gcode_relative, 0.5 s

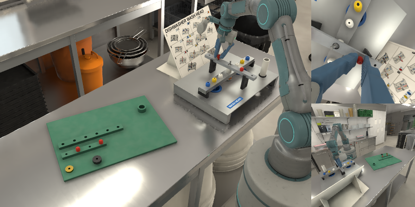R 704 -124 180, 10 7 -99, 83 55 12, 16. Base. Camera -448 763 1041, 69 -32 -64, -42 -91 1

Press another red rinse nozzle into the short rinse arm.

G91 G1 X-1.2 Y0.8 Z-6.2 A0.4 B-0.2 C8.3 S0.0
